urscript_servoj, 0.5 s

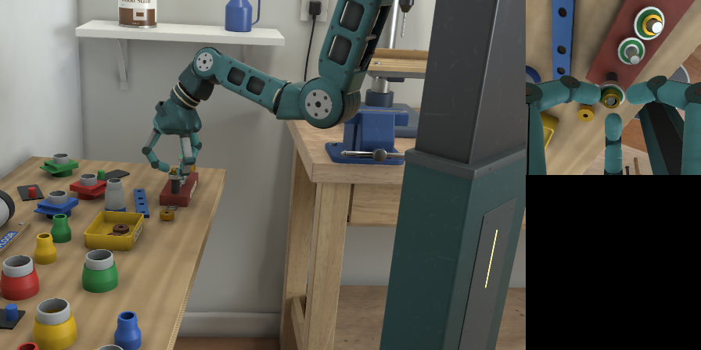R joints -11 7 97 20 -69 148, 466 114 70, 0 0 -100, -75 -67 0, 30, tips 0 -23 137, 20 12 136, -20 12 136. Torso joints 774. Base. Camera -500 880 501, 65 -69 -33, -72 -70 6
servoj([-0.1977, 0.1216, 1.6851, 0.3562, -1.1989, 2.5850])
rq_move(203)
set_thumb([0.000, -0.023, 0.137])
set_index([0.020, 0.012, 0.136])
set_middle([-0.020, 0.012, 0.136])
set_torso([0.774])
set_base([0.000, 0.000, 0.0000])

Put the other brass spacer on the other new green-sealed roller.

servoj([-0.1949, 0.1180, 1.6801, 0.3593, -1.1911, 2.5786])
rq_move(228)
set_thumb([0.000, -0.019, 0.136])
set_index([0.013, 0.008, 0.136])
set_middle([-0.013, 0.008, 0.136])
set_base([0.000, 0.000, 0.0001])
